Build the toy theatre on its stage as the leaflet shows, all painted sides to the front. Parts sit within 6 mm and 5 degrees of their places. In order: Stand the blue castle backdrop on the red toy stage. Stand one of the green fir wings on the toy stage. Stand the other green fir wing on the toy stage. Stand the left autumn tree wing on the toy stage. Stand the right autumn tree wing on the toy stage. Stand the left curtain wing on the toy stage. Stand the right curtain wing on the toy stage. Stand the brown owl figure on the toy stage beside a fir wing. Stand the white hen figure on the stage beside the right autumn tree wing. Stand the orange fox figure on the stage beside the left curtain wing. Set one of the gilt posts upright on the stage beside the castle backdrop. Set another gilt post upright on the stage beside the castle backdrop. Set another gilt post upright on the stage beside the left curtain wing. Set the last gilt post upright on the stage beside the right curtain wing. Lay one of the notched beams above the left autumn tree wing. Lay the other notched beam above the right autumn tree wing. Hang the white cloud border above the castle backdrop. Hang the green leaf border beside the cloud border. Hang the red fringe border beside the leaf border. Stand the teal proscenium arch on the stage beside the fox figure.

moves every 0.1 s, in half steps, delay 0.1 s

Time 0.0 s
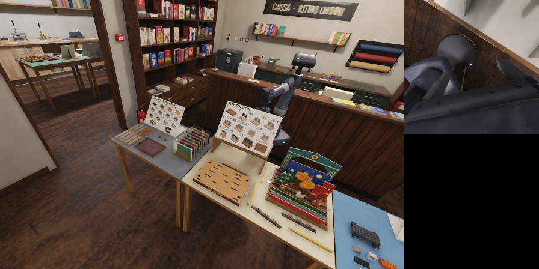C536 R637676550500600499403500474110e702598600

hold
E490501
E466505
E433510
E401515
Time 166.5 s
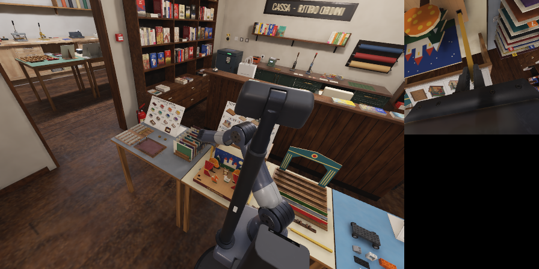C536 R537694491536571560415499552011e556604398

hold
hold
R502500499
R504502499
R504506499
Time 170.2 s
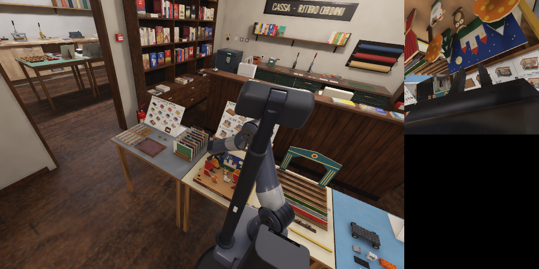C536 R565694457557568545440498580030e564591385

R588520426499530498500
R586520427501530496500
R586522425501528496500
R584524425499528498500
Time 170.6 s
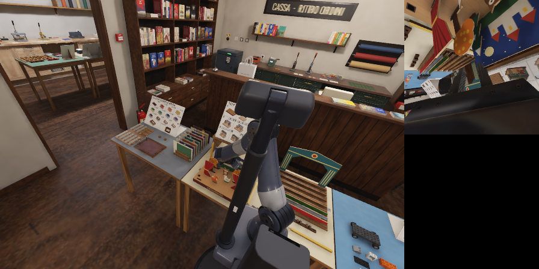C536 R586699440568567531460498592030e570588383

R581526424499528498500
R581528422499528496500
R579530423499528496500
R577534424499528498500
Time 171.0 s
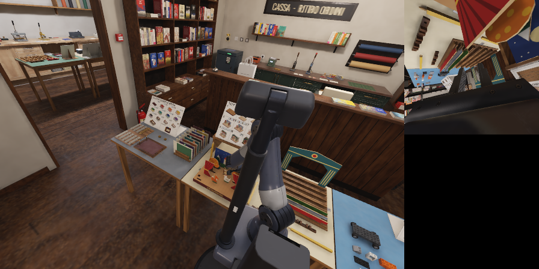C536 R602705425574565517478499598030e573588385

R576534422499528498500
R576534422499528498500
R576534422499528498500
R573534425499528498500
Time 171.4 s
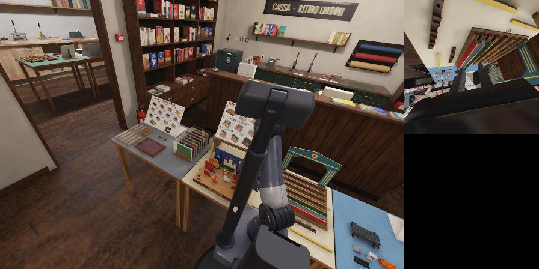C536 R618712409577564501499500600030e578591392

R574536422499530498500
R572536423499528498500
R572536423499528498500
R572538423499528498500
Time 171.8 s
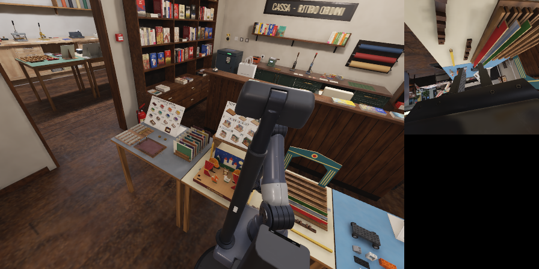C536 R635721392576563484521500598030e588598403

R571538426500528500500
R571542426502528499500
R568548429501526497500
R565556432499526498500
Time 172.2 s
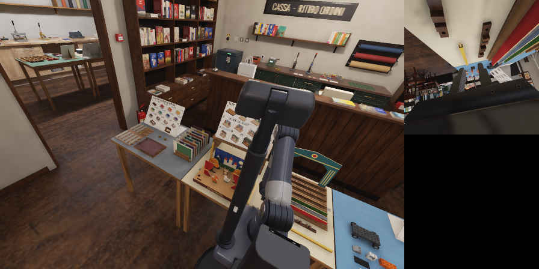C536 R651730376571563468541499591030e611609412

R551558446499520498500
R529554468499512498500
R514540485
R505518496
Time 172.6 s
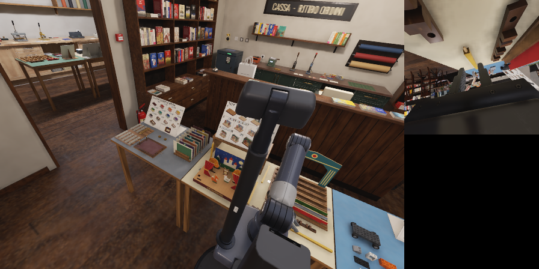C536 R660742366567561458553500585030e634625414

hold
hold
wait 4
R502500499
hold
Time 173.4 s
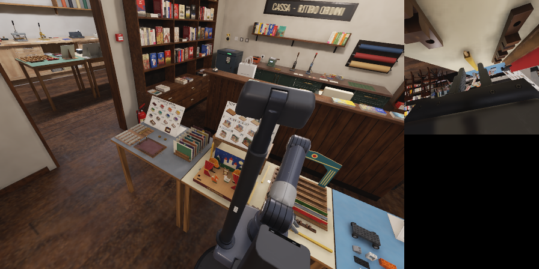C536 R660743366567561459553500585030e635628414

hold
hold
R499512498
R497522499
R500524500
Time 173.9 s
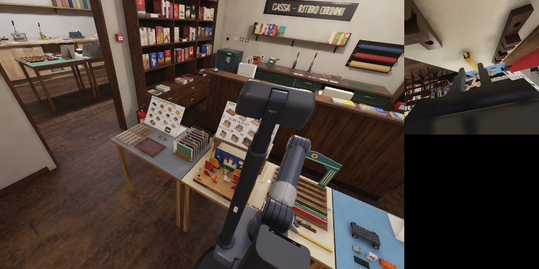C536 R661744366567561459553500585030e636629415

R500520500
hold
R499502498
R499500498500502500470
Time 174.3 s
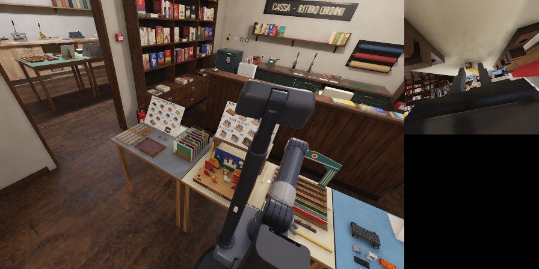C536 R660748366567561459553500585030e637634417

hold
hold
hold
hold
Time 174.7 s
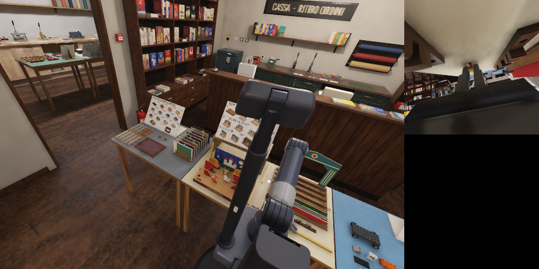C536 R660749366567561458553500584012e637634417

hold
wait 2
R500486500
R498470501503500501500
R491454510509504501500
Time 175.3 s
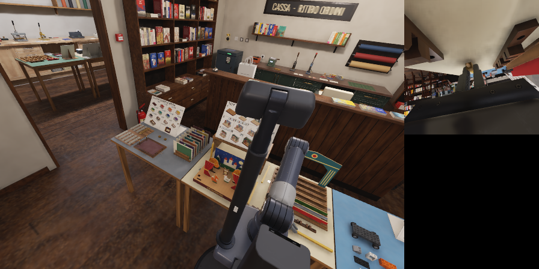C536 R660746366567562458553500585011e636632416

R483444523516512503500
R469436543525520506500
R456432560537528508500
R448438574544532510500
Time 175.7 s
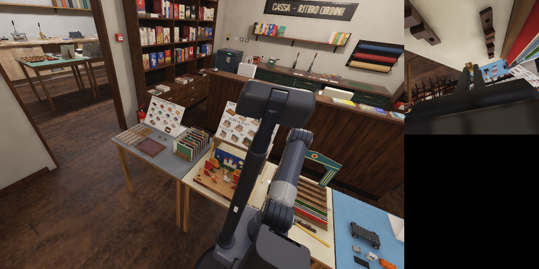C536 R655734373560570461563489577011e627613409

R444444580546534511500
R444448580546534511500
R445446583549534512500
R444446586549534512500
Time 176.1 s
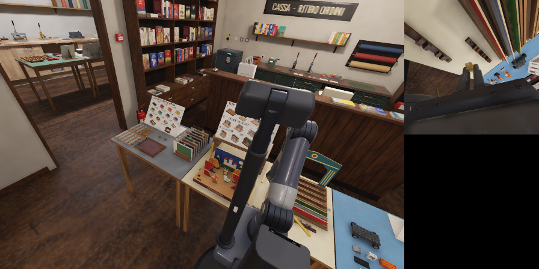C536 R642721391546586476581471551011e611590390

R443448584549534512500
R444448586549536512500
R444446588549536512500
R446448587549536512500
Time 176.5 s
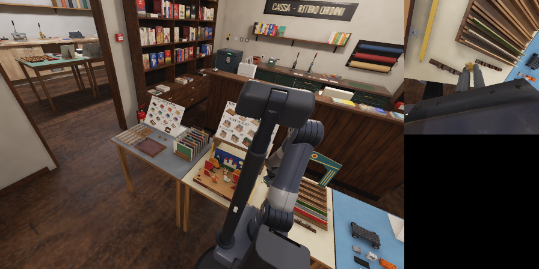C536 R629709410534594499593466516011e601580373

R447446589550536514500
R445446590552536513500
R445446590551536512500
R446450592551536512500
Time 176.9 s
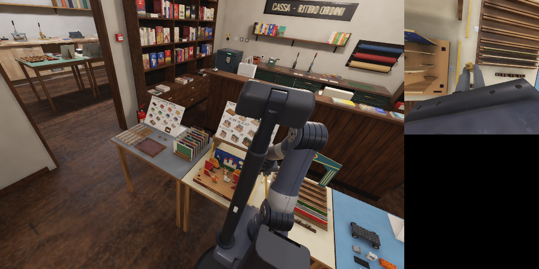C536 R617697429529592526595476479011e596577362

R449458588551536512500
R457478575545532512500
R465498562535524509500
R479516535521514505500
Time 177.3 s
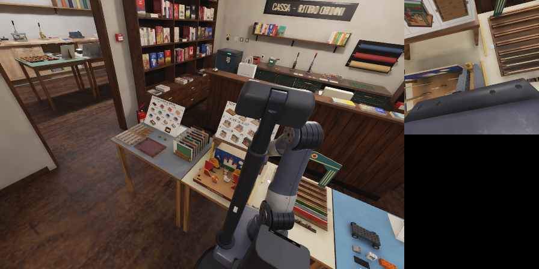C536 R606690447531582548587496451011e593577363

R490522514510506503500
R499516503
hold
hold
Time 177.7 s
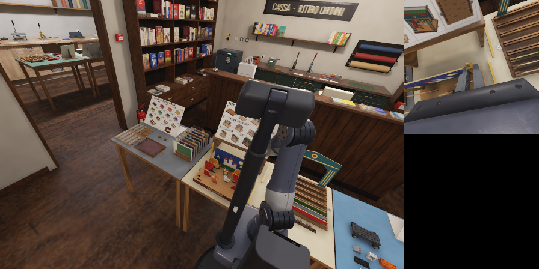C536 R604694451532579552585501447011e591579370

hold
hold
hold
R503500497
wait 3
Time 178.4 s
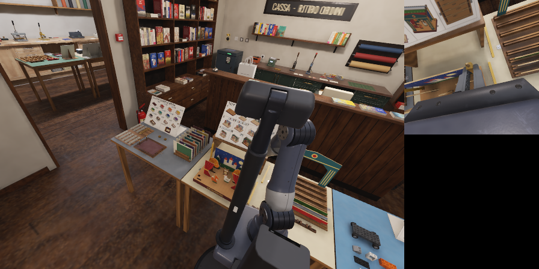C536 R604694450532579552585501447011e591579370

R502500499
R502502499
R502504499
R502508499
R501510497
R501510497
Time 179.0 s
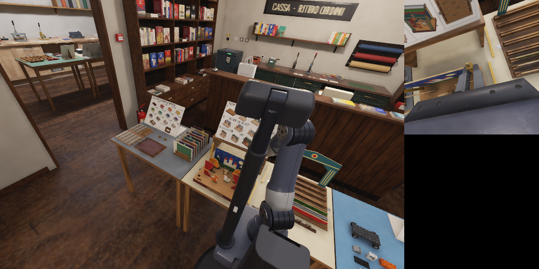C536 R605695450532579552585501447011e591580371

R502508499
R502508499
R501510497
R501510497
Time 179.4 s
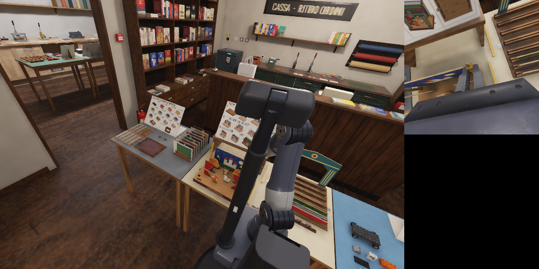C536 R605697450532579552585501447011e591580373

R501510497
R502510499
R502510499
R501510497
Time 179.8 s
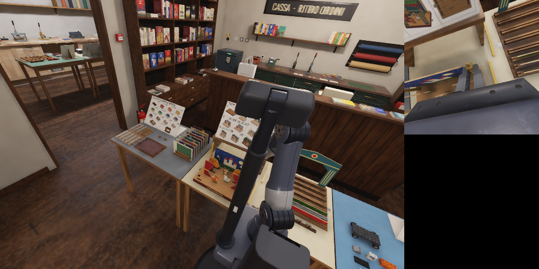C536 R605700450532579552585501447011e591581376

R501506497
R501498497
hold
R502500499
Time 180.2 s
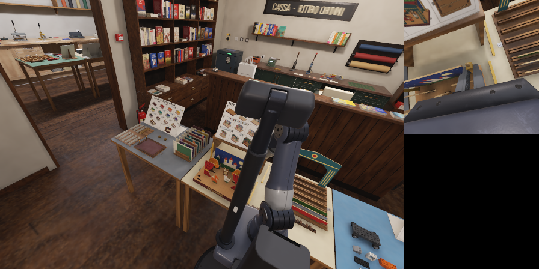C536 R605701450532579553585501447011e590582377

hold
hold
hold
R501500497500500500513
hold
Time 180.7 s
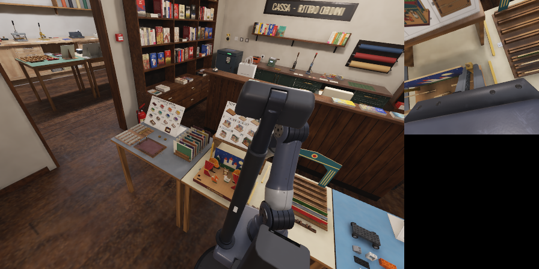C536 R605701450532579552585501447011e590582377

hold
hold
R500498500
R503488501
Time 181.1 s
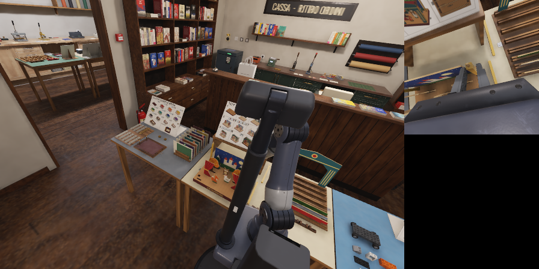C536 R605701450532579552585501447024e590582377

R503478503
R508470512
R516468522499500503500
R528474530496502506500
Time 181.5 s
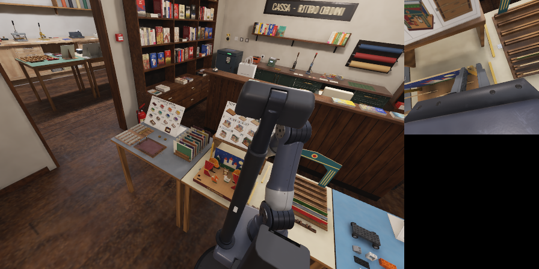C536 R606696452532579552585501447024e592580373

R539482537492502507500
R553502534485502512500
R566526525479502518506
R569554509475502520500
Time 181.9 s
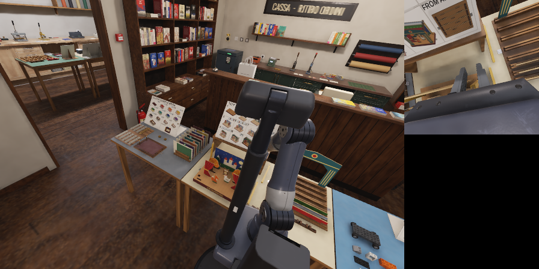C536 R613694459528584546584502446024e595581376

R564574494473502520500
R555586480475502520500
R547590472475500520500
R539592473476498517500
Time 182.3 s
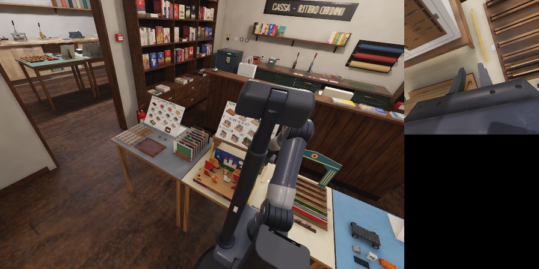C536 R627709459515595529582504443030e606589389

R536596476476498515500
R531596487477498513500
R525598498476498511500
R513584506481498507500
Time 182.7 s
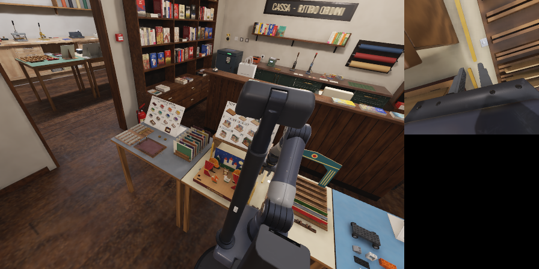C536 R636730455503599511583504444030e617602404

R505564509488500502500
R502536506496500499500
R500512500
hold
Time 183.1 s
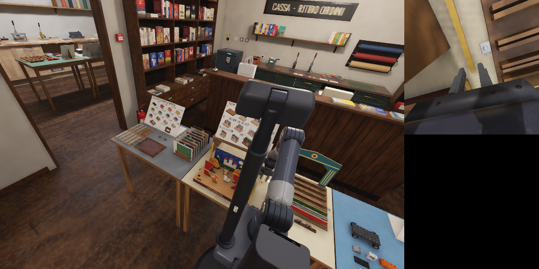C536 R637745457500600500583501444030e621615413

hold
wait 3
R499496498
hold
hold
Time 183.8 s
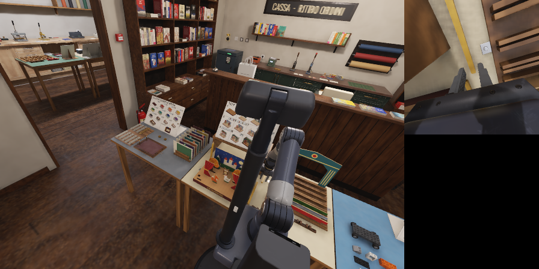C536 R637745457500600501583501444030e621615413

R499512498
R500522500
R500522500
R499518498
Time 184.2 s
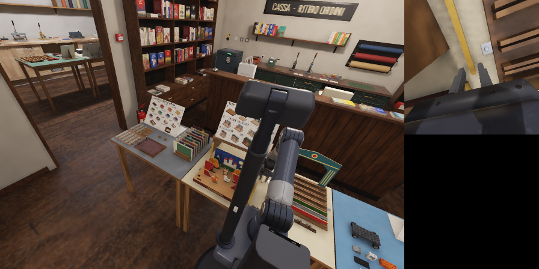C536 R637747457500600501583501444030e622617414

R501510497
hold
hold
R499498498500500500470
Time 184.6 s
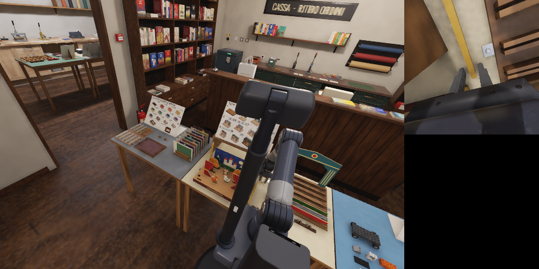C536 R637750457500600501583501444030e622619416

hold
hold
hold
hold
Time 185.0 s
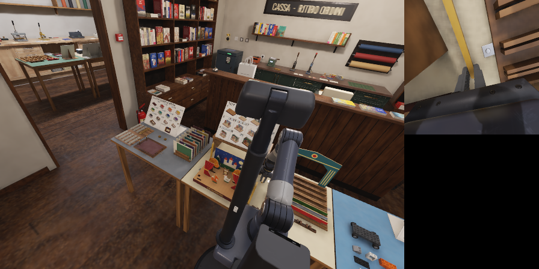C536 R637750457500600501583500444012e622619416

hold
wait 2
R499486498
R501472496
R505456485500494500500
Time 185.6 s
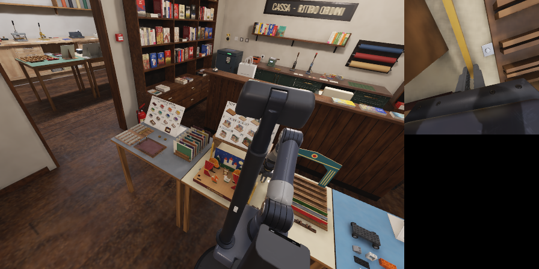C536 R637748457500600501583500444011e622618415

R511446473501486502500
R521438452503476501500
R531438432502468499500
R538448416502460499500
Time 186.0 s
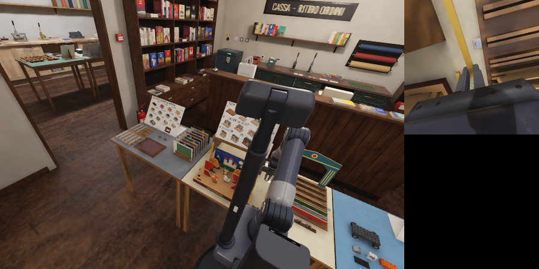C536 R641736450499600502590501456011e622609408

R540462409501458502500
R541476407501456502500
R543486406502456499500
R544494403502456499500
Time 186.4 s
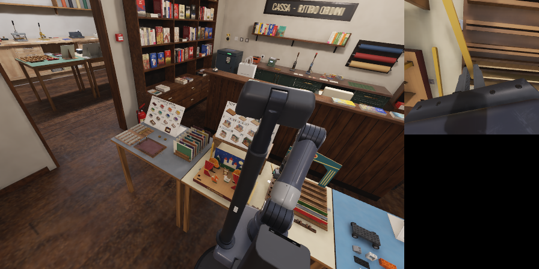C536 R650729430498600503599502487011e627598394

R543498402502456499500
R542500404504456499500
R540502405502456499500
R542504404502456499500
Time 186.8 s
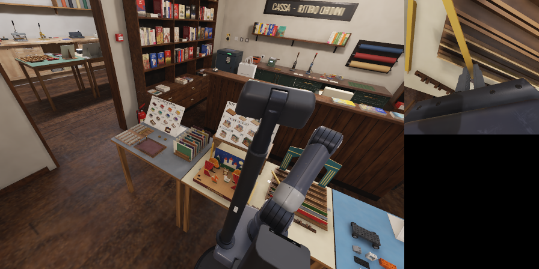C536 R660729409497600505598502520011e634594382

R542506404502456499500
R542508404502456499500
R542510404502456499500
R542516404499456498500
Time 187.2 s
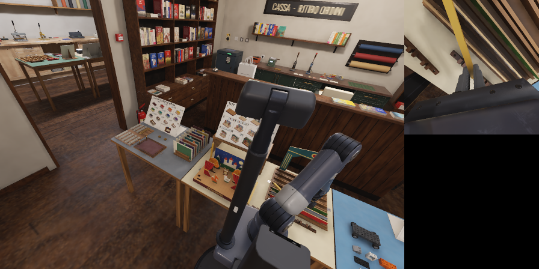C536 R669730388496600506586500551011e642594370

R543520406497458497500
R543530408496458495500
R541540413495460493500
R536548430495468493500
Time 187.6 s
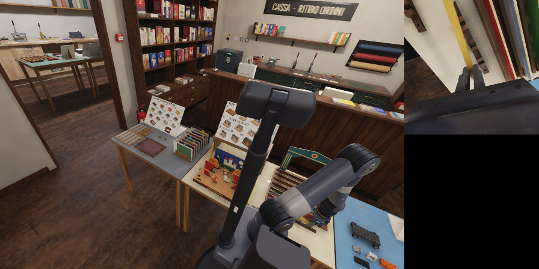C536 R680737366497600503563499578011e654599357

R528552448496476495500
R517544471497486497500
R507532489497494499500
R501516497
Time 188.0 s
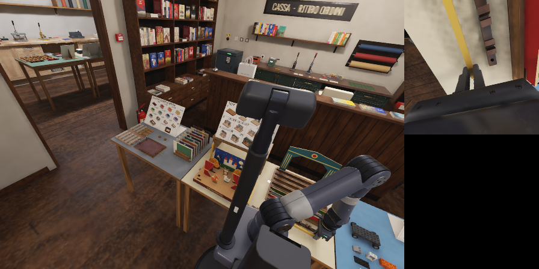C536 R684746358499600501553500585011e661605353

hold
hold
hold
hold
hold
R498500501
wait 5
R500502500
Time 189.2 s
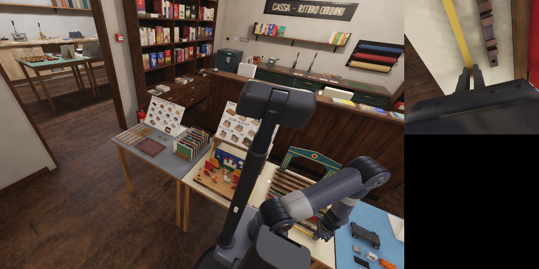C536 R684748358499600500553500585011e663607354

R500506500
R498508501
R498508501
R497508499
